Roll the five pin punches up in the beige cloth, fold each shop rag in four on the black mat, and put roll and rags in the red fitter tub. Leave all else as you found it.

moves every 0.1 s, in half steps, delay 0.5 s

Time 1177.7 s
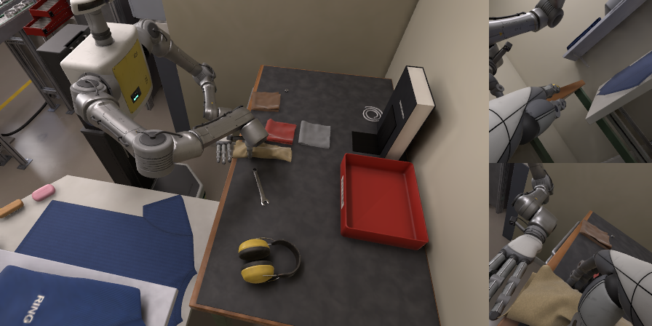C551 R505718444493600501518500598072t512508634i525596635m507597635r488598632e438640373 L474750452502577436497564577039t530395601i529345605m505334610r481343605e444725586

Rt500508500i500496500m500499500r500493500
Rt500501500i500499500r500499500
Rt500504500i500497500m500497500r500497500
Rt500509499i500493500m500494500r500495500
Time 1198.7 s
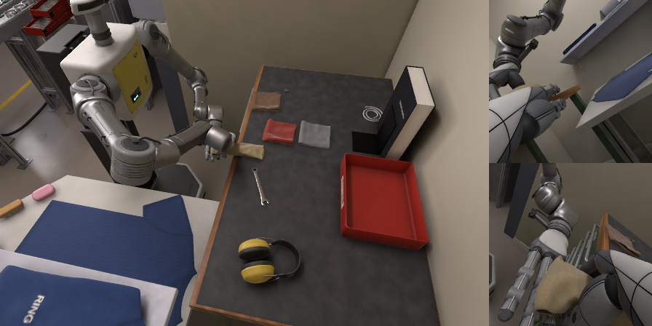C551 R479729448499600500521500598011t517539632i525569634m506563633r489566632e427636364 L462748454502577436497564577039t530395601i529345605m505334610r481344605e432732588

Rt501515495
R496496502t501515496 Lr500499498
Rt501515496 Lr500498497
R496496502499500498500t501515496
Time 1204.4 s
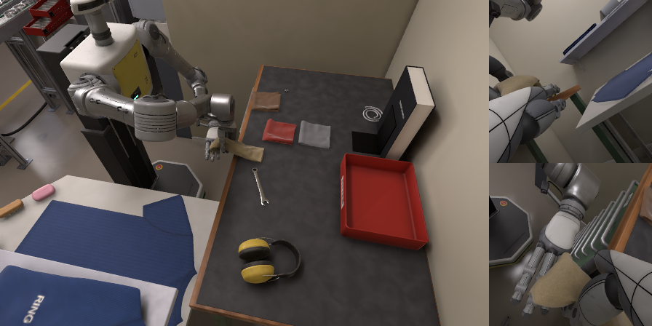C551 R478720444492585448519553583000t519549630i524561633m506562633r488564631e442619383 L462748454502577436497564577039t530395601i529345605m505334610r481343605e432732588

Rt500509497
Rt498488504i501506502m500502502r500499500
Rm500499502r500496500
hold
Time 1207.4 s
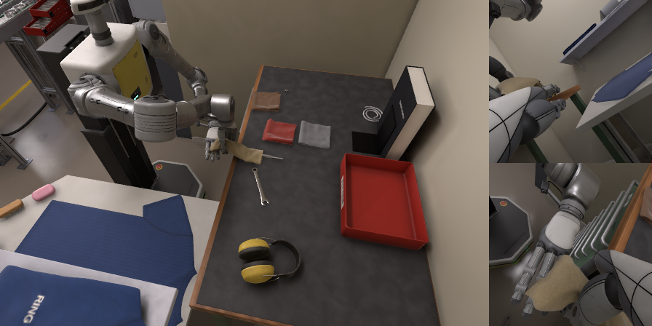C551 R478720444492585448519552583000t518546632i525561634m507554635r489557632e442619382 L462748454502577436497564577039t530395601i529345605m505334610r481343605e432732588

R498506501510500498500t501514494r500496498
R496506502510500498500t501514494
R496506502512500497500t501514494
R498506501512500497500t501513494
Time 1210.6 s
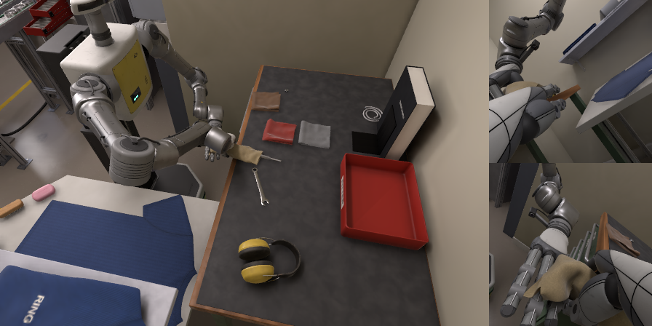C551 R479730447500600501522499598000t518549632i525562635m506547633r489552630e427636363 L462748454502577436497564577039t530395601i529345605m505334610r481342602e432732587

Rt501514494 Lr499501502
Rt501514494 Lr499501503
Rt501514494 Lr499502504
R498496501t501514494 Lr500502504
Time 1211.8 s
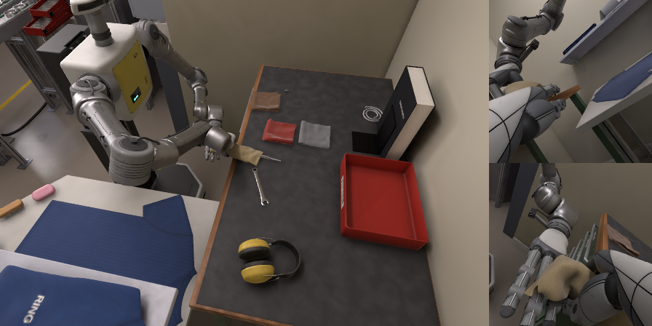C551 R479729447500600500522500598000t518549632i524562635m506548633r489552630e427635363 L462748454502577436497564577039t530395601i529345605m505334610r481344606e432732588

Rt497485503m500511501r500508501
Rt499494501i500503500m500504499 Lr499499498
hold
Lr500500499
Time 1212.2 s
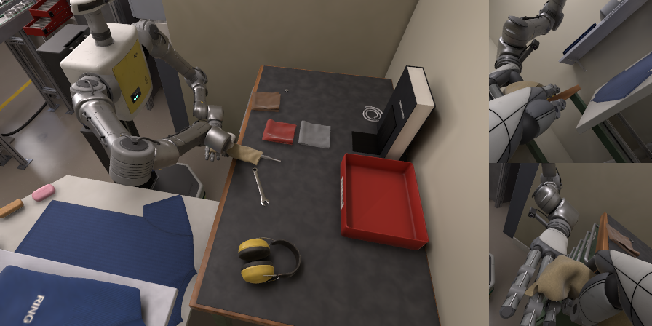C551 R479730447500600501522500598000t518548631i525562635m506553634r489558631e427636363 L462748454502577436497564577039t530395601i529345605m505334610r481344607e432732588

Rt500498500i500503500m500504500r500504500
Rm500503500 Lr501501500
Rr500503500 Lr500501500
Lr500497496
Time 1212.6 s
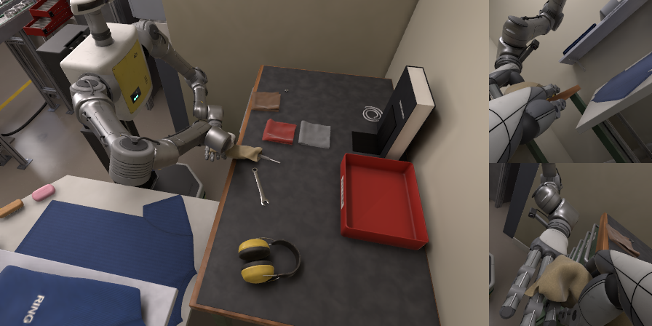C551 R478730447500600501522499598014t516535634i525565635m506565635r489566631e427636363 L462748454502577436497564577039t530395601i529345605m505334610r481344606e432732588

Rt499496500i500503500m500503500r500503500
Ri500504500m500504500 Lr499493492
Ri500503500 Lr499494492
Rt500499500i500500501m500501500 Lr499496494
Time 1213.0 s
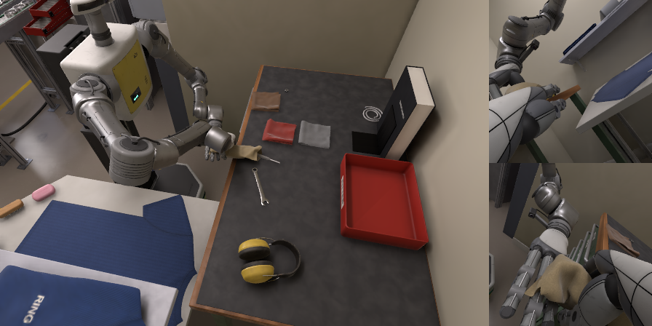C551 R479730447500600501522499598019t516533634i525568635m506568635r489569632e427636363 L462748454502577436497564577039t530395601i529345605m505334610r482348611e432732588

R498500501t500497500i500502500m500503500r500503500 Lr499500499
R496502502t500499500i500499500m500500501r500501500 Lr499500498
Rt499496500i500503499m500503500r500504500 Lr500499497
Rt500500499i500500499m500499500r500500499 Lr499494491
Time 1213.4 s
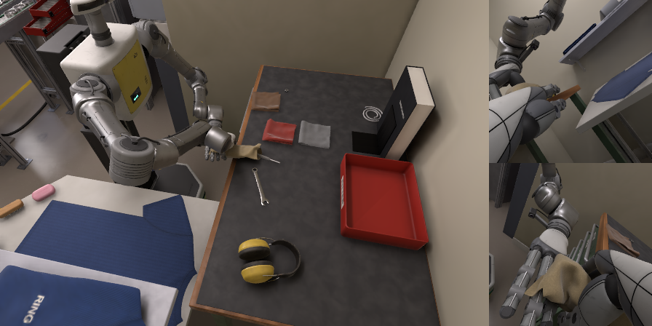C551 R479730447500600501522499598025t515530634i525572635m506571635r489572632e427636363 L462748454502577436497564577039t530395601i529345605m505334610r482346609e432732588

R498496501t499497500i500504500m500504500r500503500 Lr499493489
R498494501t500499500i500502500m500501500r500501500 Lr499495493
R496492502t499496500i500505500m500504500r500504500 Lr500499497
R496492502t500499500i500501500m500501500r500501500
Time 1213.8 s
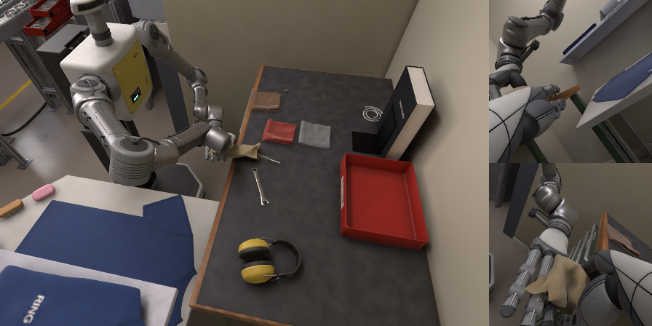C551 R478730447500600501522499598029t515528634i525573636m506573636r489574632e427636363 L462748454502577436497564577039t530395601i529345605m505334610r481348611e432732588

R498490501t499497500i500503500m500504500r500504500 Lr500501502
R499490503t500499500i500500501m500501500r500501500
R499488503t499496500i500503500m500504500r500504500
R497486503t500499500i500499500m500501500r500499500
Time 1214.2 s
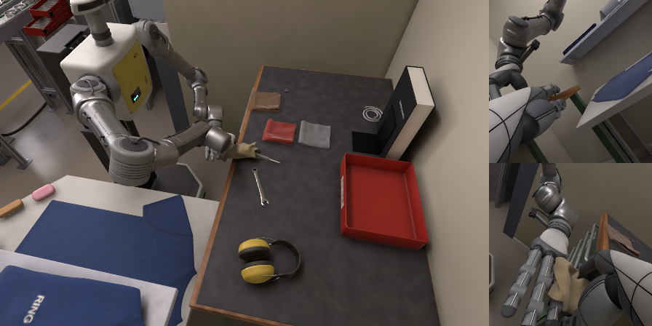C551 R478729447500600501522499598034t514526634i525576635m507576635r489576631e426636363 L462748454502577436497564577039t530395601i529345605m505334610r481342603e432732588

R496484502t499497500i500503500m500504500r500503500
R498484501t499494500i500506500m500506500r500506500
R498488501t499491500i500510500m500509500r500510500
Rt498489500i500511500m500510500r500511500
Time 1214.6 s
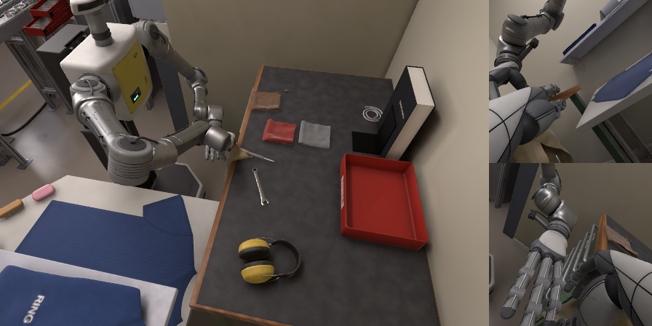C551 R478728447500600501522499598040t514523634i525579636m507579635r489579631e426635363 L462748454502577436497564577039t530395601i529345605m505334610r481343604e432732588

Rt498489500i500511500m500511500r500511500
R499498503i500508500r500508500
hold
hold
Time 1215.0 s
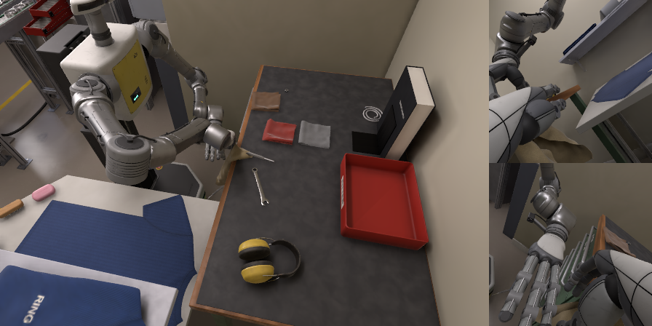C551 R478725447500600501522499598049t513518634i525583636m507584636r489584631e425633363 L462748454502577436497564577039t530395601i529345605m505334610r481343605e432732588

R496498502
hold
hold
hold
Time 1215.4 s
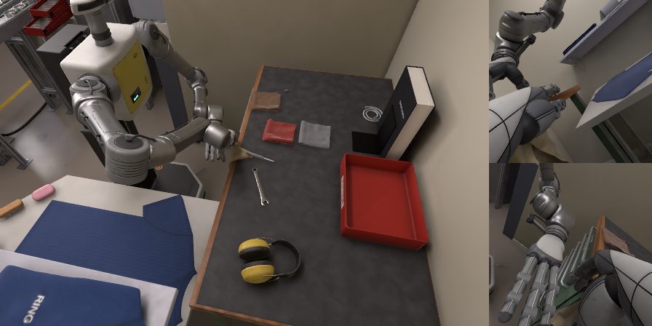C551 R478724447500600501522499598073t511506634i525596636m507596636r489596631e425633363 L462748454502577436497564577039t530395601i529345605m505334610r481343605e432732588

hold
hold
hold
hold
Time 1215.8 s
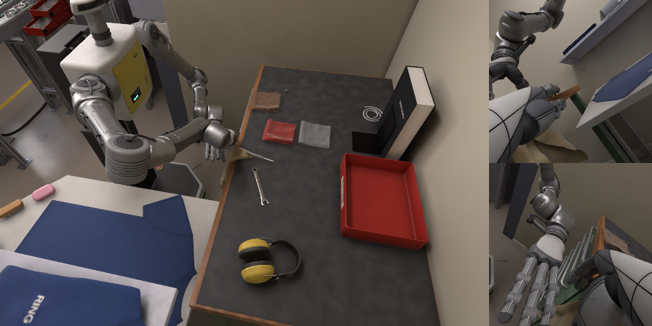C551 R478724447500600501522499598075t511505634i525596636m507596636r489597631e425633363 L462748454502577436497564577039t530395601i529345605m505334610r481343605e432732588

hold
hold
hold
hold
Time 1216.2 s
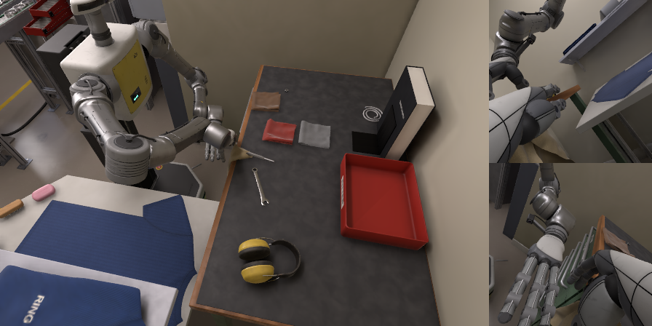C551 R478724447500600501522499598075t511505634i525596636m507596636r489597631e425633363 L462748454502577436497564577039t530395601i529345605m505334610r481343605e432732588

hold
hold
hold
hold
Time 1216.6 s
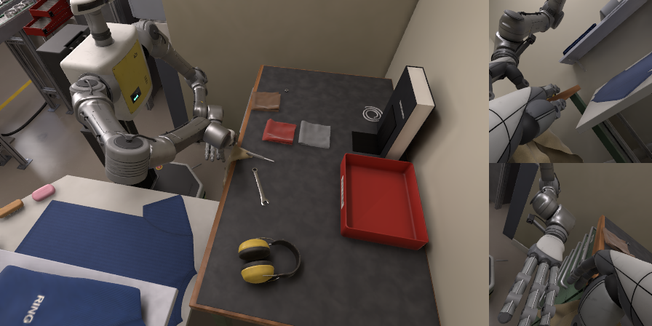C551 R478724447500600501522499598075t511505634i525596636m507596636r489597631e425633363 L462748454502577436497564577039t530395601i529345605m505334610r481343605e432732588

hold
hold
hold
hold
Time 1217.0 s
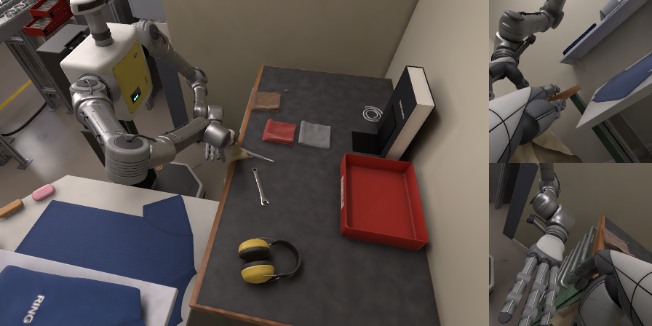C551 R478724447500600501522499598075t511505634i525596636m507596636r489597631e425633363 L462748454502577436497564577039t530395601i529345605m505334610r481343605e432732588

hold
hold
hold
hold
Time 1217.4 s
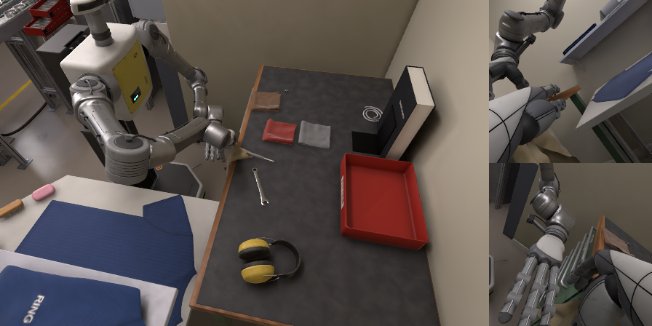C551 R478724447500600501522499598075t511505634i525596636m507596636r489597631e425633363 L462748454502577436497564577039t530395601i529345605m505334610r481343605e432732588

hold
hold
hold
hold
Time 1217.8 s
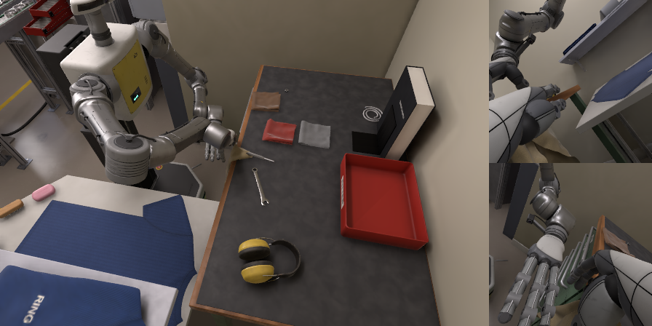C551 R478724447500600501522499598075t511505634i525596636m507596636r489597631e425633363 L462748454502577436497564577039t530395601i529345605m505334610r481343605e432732588

Lt498506506i500504504m500501501
Lt492533526i499514515m500511510r501505505
Lt485570536i497530524m501527519r504515514
Lt482594527i497531522m501538520r506525519
Lt486581510i497528516m501537515r507537521
Li499514506m501524507
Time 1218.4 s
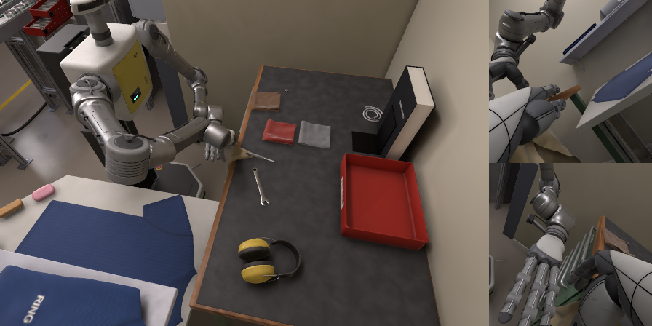C551 R478724447500600501522499598075t511505634i525596636m507596636r489597631e425633363 L462748454502577436497564577039t530395601i529345605m505334610r481343605e432732588

Lt496526495m501515502
Lr500506502
L497498503t500503499i500502501m500505500r500503500
R496496502 L494498511t501496500i500506500m500505500r500506500
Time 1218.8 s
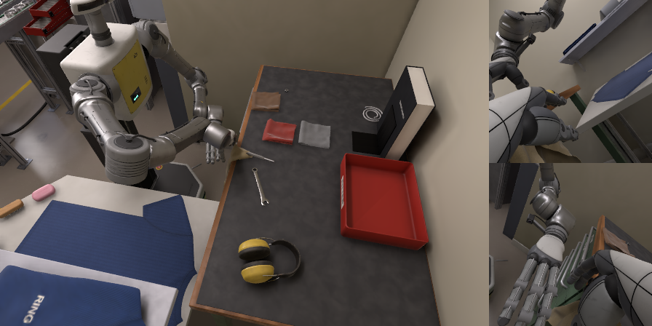C551 R478724447500600501522499598075t511505634i525596636m507596636r489597631e425633363 L462748454502577436497564577091t512485638i525382633m506373633r487369625e432732588

R496494502 L492498521t501491500i500509500m500508500r500508500
R495490502 L489496534t502490500i500510500m500510500r500510500
R493486503 L487494543t502490500i500509500m500511500r500511500
R493484503 L490494551t502490500i500510500m500511500r500511500
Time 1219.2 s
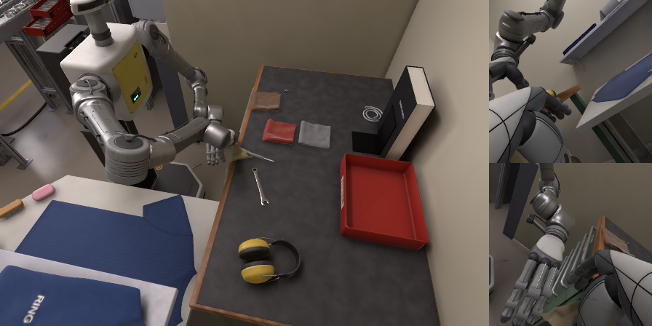C551 R478724447500600501522499598075t511505634i525596636m507596636r489597631e425633363 L462748454502577436497564577104t509509633i525388635m507387635r489386631e432732588

R495482504 L496490554t502489500i500511500m500511500r500511500
R497480503 L505482550503500501500t502490500i500511500m500511500r500511500
R496480502 L517474543504500500500t501496500i500505500m500505500r500505500
R496480500 L527462536506498499500t501497500i500504500m500505500r500505500
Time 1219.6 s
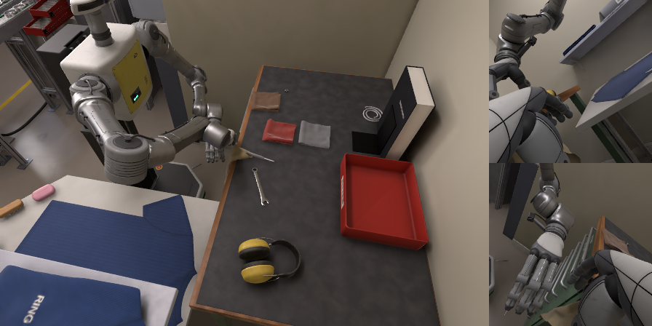C551 R478723447500600501522499598075t511505634i525596636m507596636r489597631e424632362 L460747460503577436497564577085t510499634i525398635m507396635r489396631e430730595

R497480497500498500500 L536450532509496500500t500497500m500501500
R497480497e499486503 L539444528512496501500t500501500i500501500r500501500
R497480499 L543440527512496501500t500500501i500501500r500501500
R497478499 L544442528512494501500i500499500m500501500
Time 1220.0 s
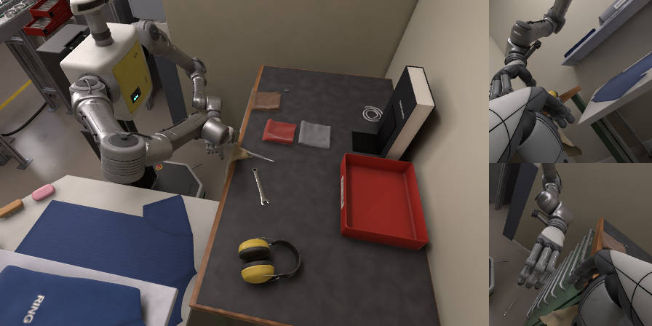C551 R477719447500600501522499598075t511505634i525596636m507596636r489597631e423630362 L461744471503577437497563577059t512487634i525412636m507410635r489410631e431723605

R497478499 L541444527513494500500t500499500i501500500m500502500
R499478498498502501500 L537444529514494502500i501500500
R501476497m500499500r500499500 L535442533512494503500i500501500e535452515
R503472497499502498500t501503500i500496500m500495500r500496500 L531444534512492503500i499500500e532452516
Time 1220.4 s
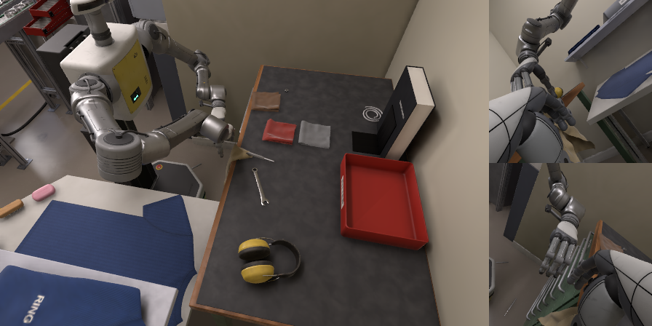C551 R477715447500600501521499598075t511505634i525596636m507596636r489597631e422627362 L469734478504582442495558582056t513485634i525414636m507412635r489413631e438715609

R505472496t501506500i500493500m500492500r500492500 L531442534513492505500e533444515
R507474497500502500500t502509500i500490500m500490500r500490500 L531444534511492506500e531440515
R509474496500502500500t502510500i500489500m500489500r500489500 L533448533511490506500e526442514
R511478495499504498500t502510500i500489500m500489500r500489500 L535458533511486506500e523450512
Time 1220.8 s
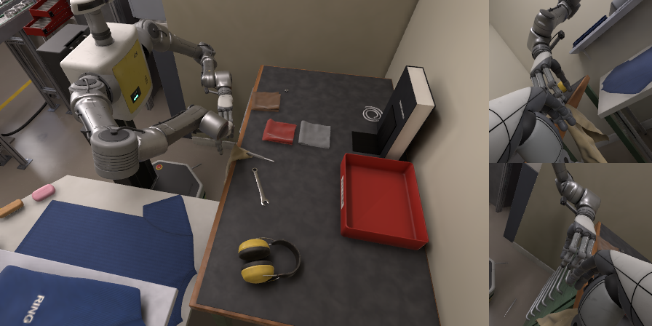C551 R477711446500600500521500598075t511505634i525596636m507596636r489597631e420625361 L478722484505587451490549586055t513485634i526414636m507414635r489413631e446705613

R513482494t502510500i500489500m500489500r500489500 L536464532512484508500e519456509
R516488493499504498500t502509500i500494500m500495500r500495500 L539474533512482508500
R523490492500504496500t501508500i500494500m500495500r500495500 L545480532511480506500
R530492489500504496500t500503500 L549484535511476506500
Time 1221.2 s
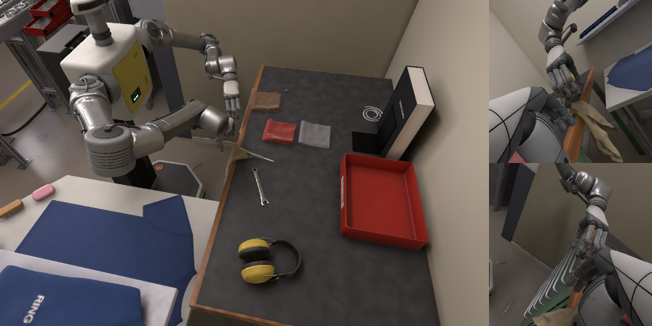C551 R479705445500600500523500597059t512512634i525588636m507587636r489588631e419622361 L486710492504591459483541590055t513485634i524414636m507414635r489413631e452693616

R536494488499504498500t500499500i500499500m500499500 L553484535511474506500
R540494486499504498500t500505499i499496499m500498499 L554486532510474507500
R542494485498504496500t500502500i500499500m500499500 L553488533510472507500
R540494486498504496500e519500513 L549488530510470507500
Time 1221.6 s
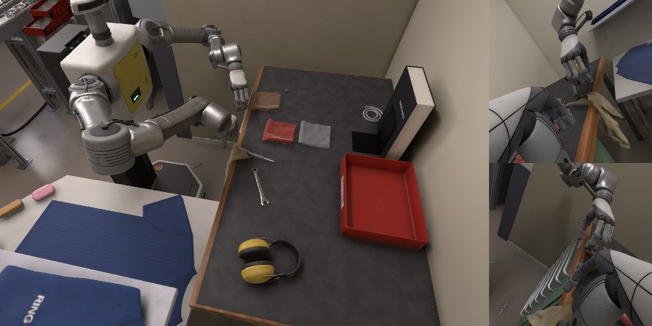C551 R482702444502600499526500597036t514524634i525577636m507576636r489577631e419622361 L494704500504595468469531590055t513485634i524414636m507414635r489413631e455685618

R536494488498504496500 L544492528510470507500
R533494490498504496500i500501500m500501500 L536494525509470505500
R526498490500504496500 L525496521507468506500
R521500493500502496500 L520500519506468504500
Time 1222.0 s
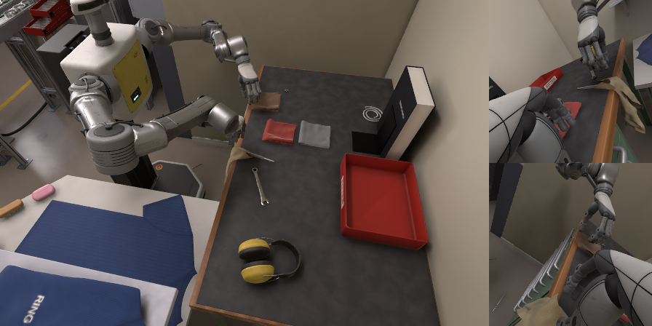C551 R491701441504600499528500596030t515527634i525573635m507574635r489575631e421623362 L506701507504597476451522584055t513485634i524414636m507414635r489413631e457680619

R519498494498502496500 L519504518504470505500
R519498494 L517506519504472505500
R517500494499502498500 L515510518503472503500
R515502495499502498500 L514514516502472504500
